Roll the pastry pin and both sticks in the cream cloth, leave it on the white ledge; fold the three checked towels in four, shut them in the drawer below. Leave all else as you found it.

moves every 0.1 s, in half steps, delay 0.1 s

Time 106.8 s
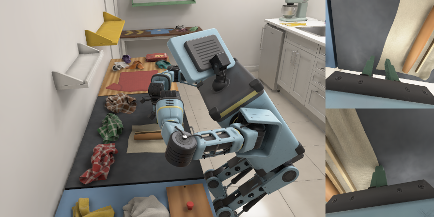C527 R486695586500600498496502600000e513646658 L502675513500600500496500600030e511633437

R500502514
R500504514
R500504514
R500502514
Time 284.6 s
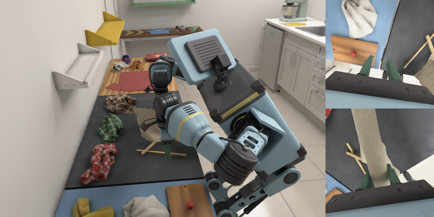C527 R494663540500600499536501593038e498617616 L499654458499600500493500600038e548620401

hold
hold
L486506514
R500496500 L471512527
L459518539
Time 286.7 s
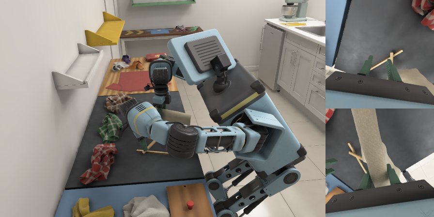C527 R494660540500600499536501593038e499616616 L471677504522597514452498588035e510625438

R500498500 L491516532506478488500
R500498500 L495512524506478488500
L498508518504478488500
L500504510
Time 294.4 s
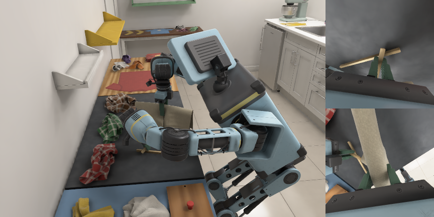C527 R497655542500600499536501593038e500614618 L474689518529593523436500577011e506633443

hold
L500500500
hold
hold
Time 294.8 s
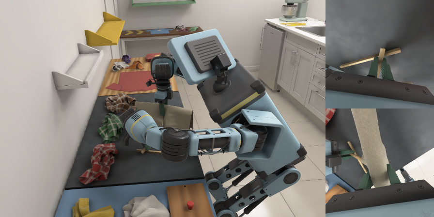C527 R497655542500600499536501593038e500614618 L474689518529593524436500577011e506633443

hold
hold
hold
hold
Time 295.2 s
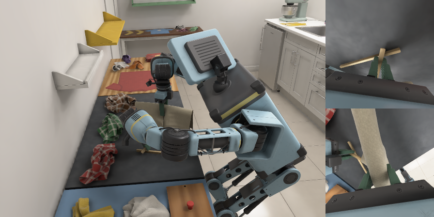C527 R497655542500600499536501593038e500614618 L474689518529593524436500577011e506633443

hold
hold
hold
hold
hold
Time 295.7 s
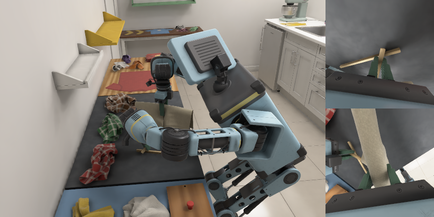C527 R497655542500600499536501593038e500614618 L474689518529593524436500577011e506633443

hold
R502498500 L498500498
R506500500 L496498496
R508502502 L494494496
R508502504 L492492496
R508502506 L492490498
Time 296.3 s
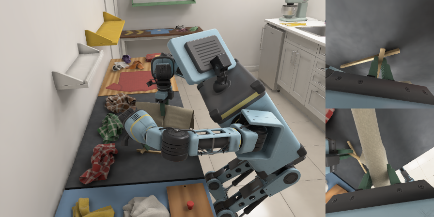C527 R498656543499600499536501593038e501614619 L473688517529593524436500577011e506632443

R508504506 L494490498
R508504504 L494492496
R508504504 L494492496
R508502504 L494492496
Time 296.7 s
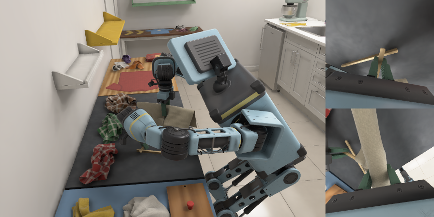C527 R499657544499600499536501593038e501614620 L472686516529593524436500577011e506632444

R508502504 L492492496
R508502504 L492492496
R508504506 L494492496
R510504506 L492492494500500500500
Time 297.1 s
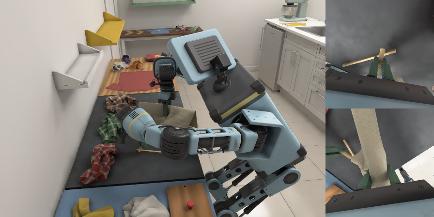C527 R501657545499600499536501593038e501615621 L470684516528593523436500577011e506631444

R510502504 L492494494
L496496496
hold
hold
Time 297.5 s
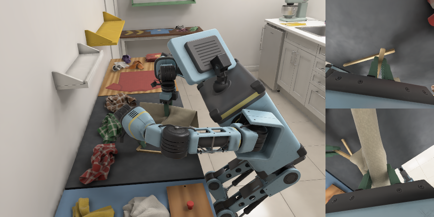C527 R502658545499600499536501593038e501615622 L469683515528593523437500577011e506630444

hold
R500500502
hold
L500500500
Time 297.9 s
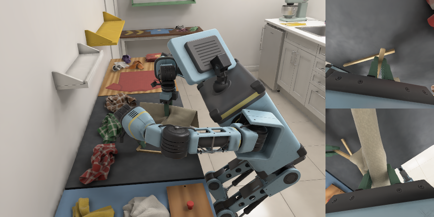C527 R502658546499600499536501593038e501615622 L469683515528593523436500577011e506630444

R502498500
R502496502 L498500500
R504496504 L496500498
R506494506 L494500496
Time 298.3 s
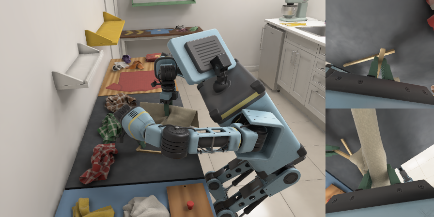C527 R502658546499600499536501593038e501615622 L469683515528593523436500577011e506631445

R508492508 L492500494
R508492508 L492502494
R508492508 L490504492
R510490508 L490504492
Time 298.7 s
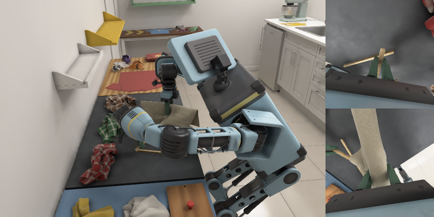C527 R503657547499600499536501593038e502614623 L468683514528593523437500577011e506631445

R510490508 L490502492
R508490508 L490502492
R508492508 L490502492
R508492508 L490502494
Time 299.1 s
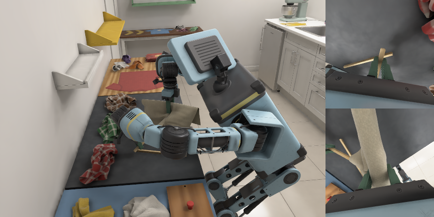C527 R505655549499600499536501593038e503613625 L466684513529593523436500577011e506632445

R508492508 L492502494
R508492508 L492502494
R506494506
R504494504 L496502498
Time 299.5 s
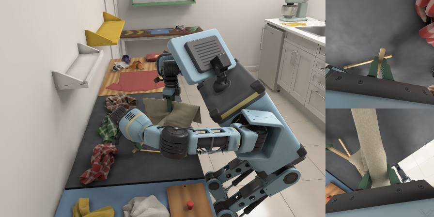C527 R506654550499600499536501593038e503613626 L464684512529593523436500577011e505632445

L496502498
hold
R502498500
hold
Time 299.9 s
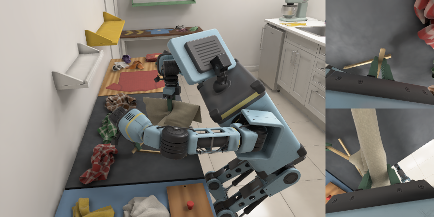C527 R506654550499600499536501593038e503613626 L464684512529593523437500577011e505632446

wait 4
R502496502 L498500498
R502496504 L496500496
R502494506 L494500496
R504492506 L492500494
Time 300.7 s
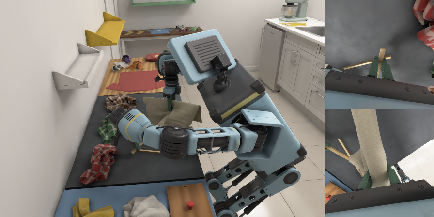C527 R507653551499600499536501593038e504613627 L463684511529593523437500577011e505632446

R506492506 L490500492
R506492508 L490500492
R504490508 L490502492
R504490508 L490502492
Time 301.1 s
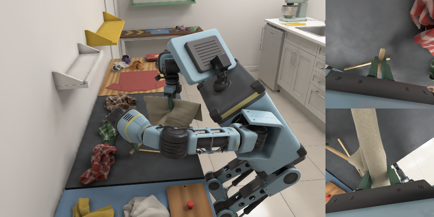C527 R507652552499600499536501593038e504612628 L461684510528593523437500577011e505632446

R504490508 L490502492
R504490510 L490500492
R504492510 L488500492
R504492508 L490500496
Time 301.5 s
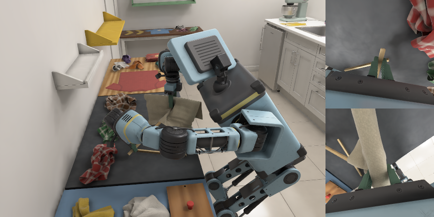C527 R508650554499600499536501593038e505612629 L459684508528593523436500577011e505633447

R504492506 L492500496
R504492506 L492500494
R502492506 L490500494
R502492508 L490500494
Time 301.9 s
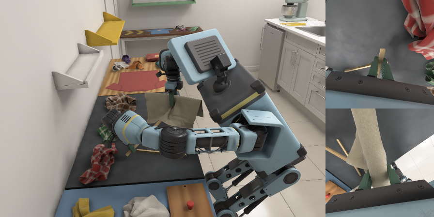C527 R509648556499600499536501593038e506611630 L457684507528593523437500577011e504633448

R504492508 L492500494
R504492506 L490500494
R504492506 L490500494
R502492506 L492500494
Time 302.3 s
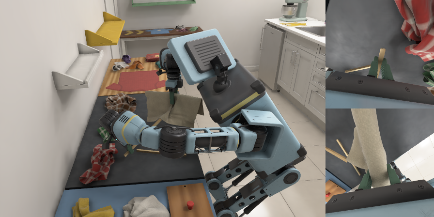C527 R510647557499600499536501593038e507611632 L455684505528593523437500577011e504634449

R502494506 L494500496
R502496504 L496500498
L498500498
hold
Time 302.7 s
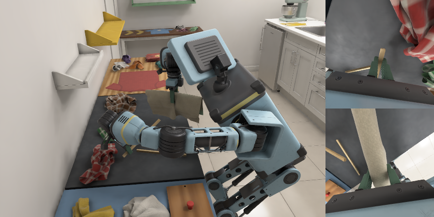C527 R510646558499600499536501593038e508611633 L454684505528593523437500577011e504634450

hold
hold
hold
hold
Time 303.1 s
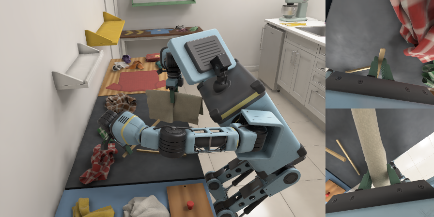C527 R510646558499600499536501593038e508611633 L454684505528593523437500577011e504634450

hold
hold
hold
hold
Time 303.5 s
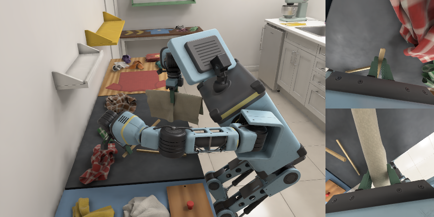C527 R510646558499600499536501593038e508611632 L454684505528593523437500577011e504634450

hold
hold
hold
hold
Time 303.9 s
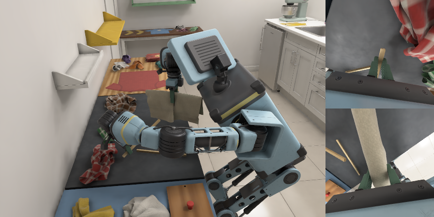C527 R510646558499600499536501593038e508611632 L454684505528593523436500577011e504634450

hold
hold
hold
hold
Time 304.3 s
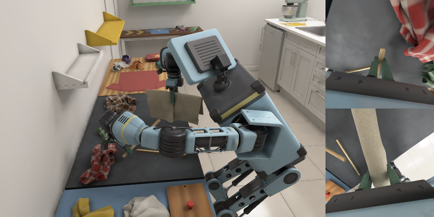C527 R510646558499600499536501593038e508611632 L454684505528593523436500577011e504634450

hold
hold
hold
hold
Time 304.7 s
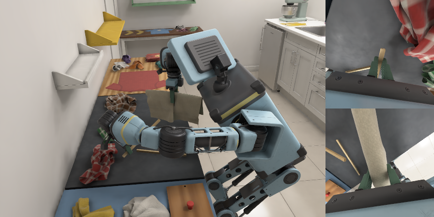C527 R510646558499600499536501593038e508611632 L454684505528593523436500577011e504634450

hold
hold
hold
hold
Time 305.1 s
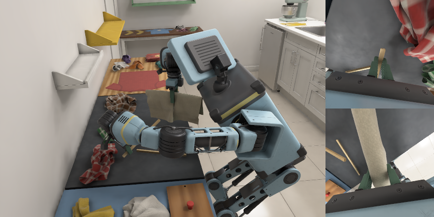C527 R510646558499600499536501593038e508611632 L454684505528593523437500577011e504634450

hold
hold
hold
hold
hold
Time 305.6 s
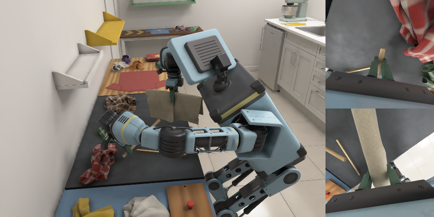C527 R510646558499600499536501593038e508611632 L454684505528593523437500577011e504634450

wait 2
B500499500
B499498500
B498496500
B497495500
B497494500
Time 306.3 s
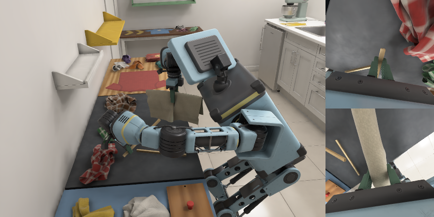C527 R511646560499600499536501593038e508611634 L455684506528593523436500577011e504634451

B497493500
B497492500
B496491500
B496491500
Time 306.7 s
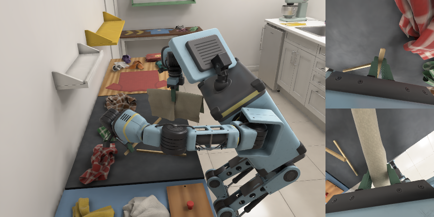C527 R512646563499600499536501593038e509611638 L456684510528593523437500577011e506634455

B496491500
B496491500
B496492500
B496492500
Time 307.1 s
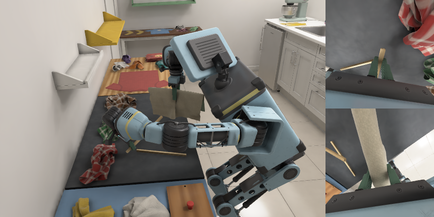C527 R513646568499600499536501593038e511611642 L457684514528593523436500577011e507634459

B496493500
B497494500
B498495500
B499497500
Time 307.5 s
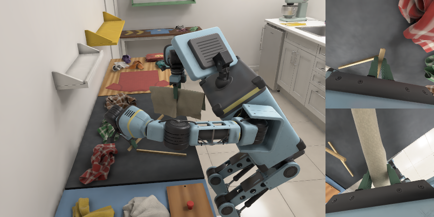C527 R515646570499600499536501593038e512611645 L459684517528593523437500577011e508634462

B499498500
hold
B499499500
B499497500
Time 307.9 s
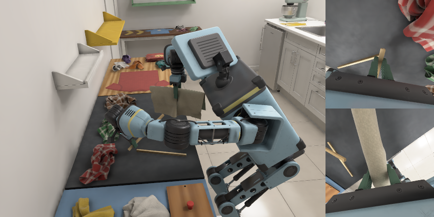C527 R515646571499600499536501593038e512611645 L459684517528593523437500577011e509634462

B498495500
B497494500
B497493500
B496492500
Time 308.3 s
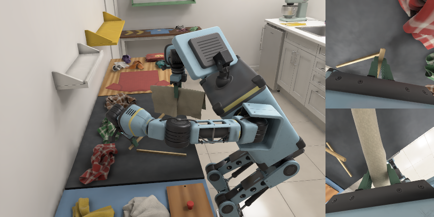C527 R516646574499600499536501593038e513611648 L460684520528593523437500577011e510634465

B496491500
B496491500
B496492500
B496492500
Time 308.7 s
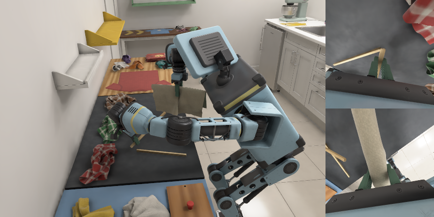C527 R517646578499600499536501593038e515611652 L461684524528593523437500577011e511634469

B497493500
B498494500
B498496500
B498497500
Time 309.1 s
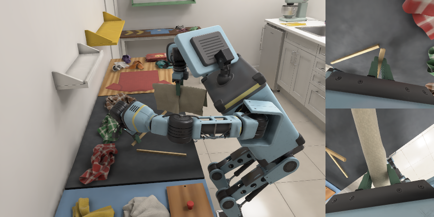C527 R518646580499600499536501593038e516611655 L462684527528593523437500577011e512634472

hold
hold
hold
hold
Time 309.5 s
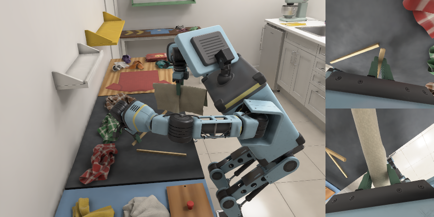C527 R519646581499600499536501593038e516611655 L463684527528593523437500577011e512634472

hold
hold
hold
hold
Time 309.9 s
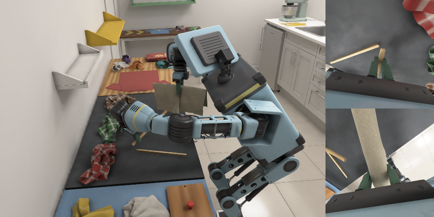C527 R519646581499600499536501593038e516611655 L463684527528593523437500577011e512634472

hold
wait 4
R502502498500510500500 L500496492496490502500
R502506498500520500500 L500494484494480504500
R504508496500522500500 L503490476494476506500
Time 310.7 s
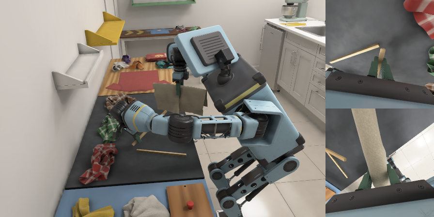C527 R519647580499600499540501591038e516610655 L463683526526594523433501574011e513633469

R504510496500522500500 L505490474492476506500
R504512496500524500500 L507488470492476504500
R504512496500524500500 L509486466492476504500
R504514494500522500500 L509486462492476506500
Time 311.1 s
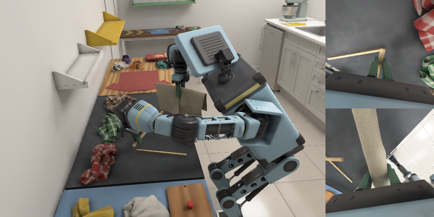C527 R520649580500600500556500583038e516610655 L464681520518596521420502560011e517629461

R506514494500522500500 L509488460492478506500
R506514494500522500500 L511488458492478504500
R504514494500522500500 L513488458494476504500
R506516496500524500500 L513492458492476504500e529480465
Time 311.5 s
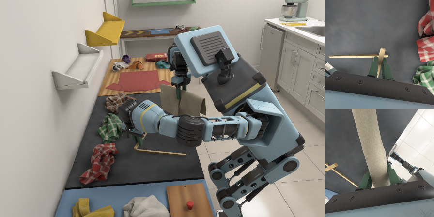C527 R521653578500600500570500572038e516609654 L466678511511598518410502544011e523626452

R506514496500522500500 L513494460492476504500
R506514496500522500500 L513494462492476504500
R506514496500522500500 L515498460492476504500
R506514496500520502500 L521500459492476502500
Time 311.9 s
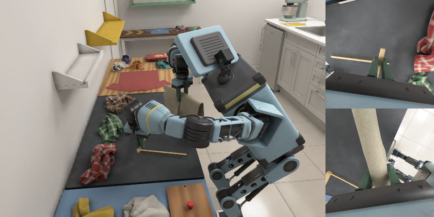C527 R522656578500600500581500559038e516609653 L469677502504599513404500527011e528623445

R506514498500518502500e504492500 L527502459494476500500
R506514498500518500500e504492502 L531500457494476500500
R506514496498518500500 L533502457494476500500
R506514496500518500500 L533504457494476500500
